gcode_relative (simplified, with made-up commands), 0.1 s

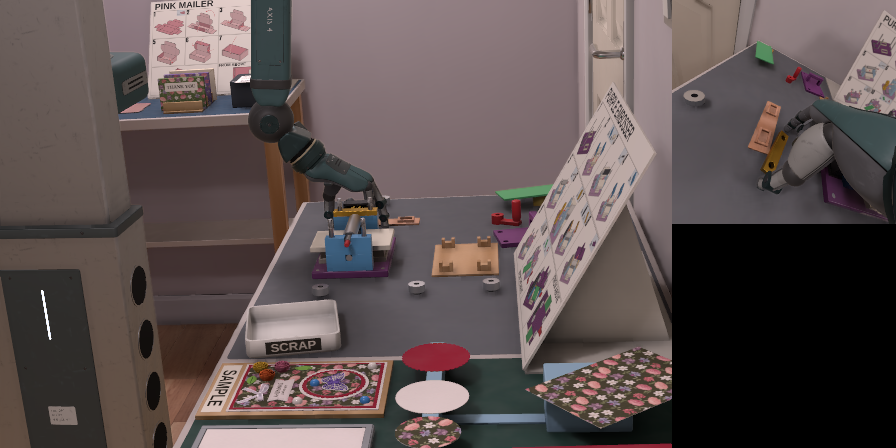R 165 -438 15, 25 -5 -97, -14 -99 1, 54, tips 15 -1 124, 15 94 125, 6 44 74. Base. Camera -1649 -796 591, 93 20 -30, 19 -98 -8

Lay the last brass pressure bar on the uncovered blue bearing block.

G91 G1 X0.0 Y0.0 Z0.0 A0.0 B0.0 C0.0 S45.2
